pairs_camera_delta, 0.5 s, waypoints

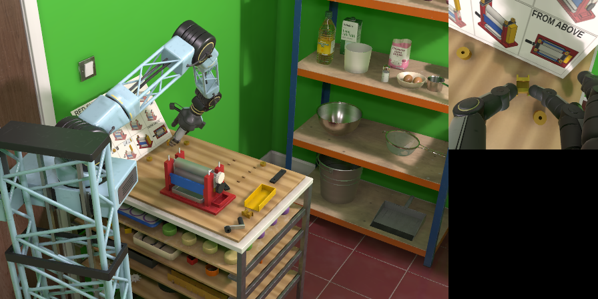R -209 -44 2606, -53 64 56, 20 -55 81, 18, tips 0 -22 175, 30 96 176, 0 19 178, -30 96 176. Base. Camera 1347, 0 -86 -51

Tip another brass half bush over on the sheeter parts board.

position x=+53 y=-20 z=-23 rotation rx=-15.2 ry=+19.9 rz=-19.9 grip=-15 thumb thumb_x=+0 thumb_y=+9 thumb_z=-3 index index_x=+0 index_y=-2 index_z=+1 middle middle_x=+0 middle_y=-15 middle_z=-6 ring ring_x=+0 ring_y=-2 ring_z=+1 | base forward=+0 left=+0 turn_left=+0.0
